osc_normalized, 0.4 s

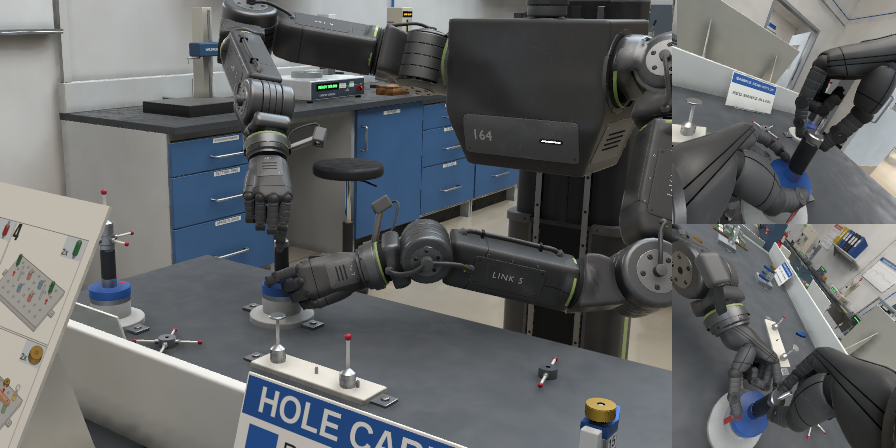R 503 -160 111, 0 0 -100, 71 70 0, 7, tips 11 25 105, 13 51 105, 6 38 60, -8 34 54, -18 34 48. L 499 -152 55, -11 -91 -41, -99 13 -2, 23, tips 18 -16 105, 17 -64 105, 5 -38 53, -8 -36 48, -18 -35 43. Base. Camera 1348 604 416, -76 -60 -24, -62 78 1

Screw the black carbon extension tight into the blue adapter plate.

[0.001, -0.002, -0.001, 0.000, 0.000, 0.000, 0.65, -0.054, -0.119, 0.023, 0.011, 0.114, 0.029, 0.000, 0.000, 0.000, 0.000, 0.000, 0.000, 0.000, 0.000, 0.000, 0.000, 0.000, 0.000, 0.000, 0.000, 0.000, 0.82, 0.000, 0.000, 0.000, 0.000, 0.000, 0.000, 0.000, 0.000, 0.000, 0.000, 0.000, 0.000, 0.000, 0.000, 0.000, 0.000, 0.000, 0.000]
